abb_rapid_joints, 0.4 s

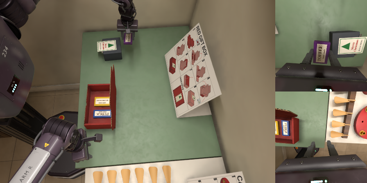R joints 101 54 -112 132 -74 -12 -30, 375 -189 199, 12 -1 -99, 28 -96 4, 40. L joints 97 66 -122 79 -66 7 -164, 482 477 133, -2 1 -100, -100 -4 2, 49. Torso joints 829. Base. Camera 590 -337 1055, -3 45 -89, 100 6 0
T_ROB_R: MoveAbsJ [100.7,53.7,-112.4,132.0,-74.2,-12.1,-30.2], vmax, fine, tool0;
T_ROB_R: g_MoveTo 39.7;
T_ROB_L: MoveAbsJ [97.4,65.9,-122.0,78.8,-66.0,7.3,-164.0], vmax, fine, tool0;
T_ROB_L: g_MoveTo 49.1;
Set_torso [828.7];
Set_base [0.0,0.0,0.0];

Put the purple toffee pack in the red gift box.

T_ROB_R: MoveAbsJ [100.4,53.5,-112.5,130.4,-73.7,-11.7,-31.7], vmax, fine, tool0;
T_ROB_L: MoveAbsJ [96.8,64.5,-122.0,77.2,-65.8,8.0,-163.9], vmax, fine, tool0;
T_ROB_L: g_MoveTo 37.0;
Set_base [-75.7,-16.8,7.9];
